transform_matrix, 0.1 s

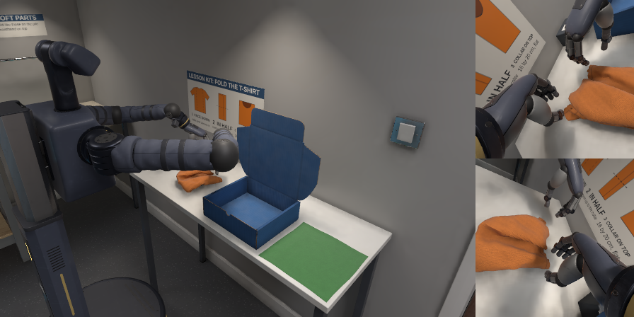R 541 -156 898, 2 4 -100, 60 80 4, 43, tips 15 18 124, 21 76 125, 4 76 125, -13 76 122, -28 78 109. L 576 1 918, 4 -3 -100, -76 65 -5, 31, tips 15 -24 124, 21 -69 125, 4 -71 125, -12 -71 121, -28 -73 109. Base. Camera -269 -1077 1549, 64 63 -44, 70 -71 1
right matrix: -0.799 0.601 0.022 0.541 0.602 0.798 0.039 -0.156 0.006 0.045 -0.999 0.898; gripper: 0.043; thumb: 0.015 0.018 0.124; index: 0.021 0.076 0.125; middle: 0.004 0.076 0.125; ring: -0.013 0.076 0.122; little: -0.028 0.078 0.109
left matrix: -0.651 -0.758 0.035 0.576 -0.759 0.651 -0.032 0.001 0.001 -0.048 -0.999 0.918; gripper: 0.031; thumb: 0.015 -0.024 0.124; index: 0.021 -0.069 0.125; middle: 0.004 -0.071 0.125; ring: -0.012 -0.071 0.121; little: -0.028 -0.073 0.109
base: 0.000 0.000 0.000

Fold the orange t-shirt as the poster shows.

right matrix: -0.783 0.621 0.023 0.545 0.622 0.782 0.034 -0.151 0.003 0.041 -0.999 0.885
left matrix: -0.590 -0.807 0.037 0.583 -0.808 0.589 -0.025 -0.018 -0.002 -0.045 -0.999 0.906; gripper: 0.030; thumb: 0.015 -0.023 0.124; index: 0.021 -0.068 0.125; middle: 0.004 -0.070 0.125; ring: -0.012 -0.071 0.122; little: -0.028 -0.072 0.109
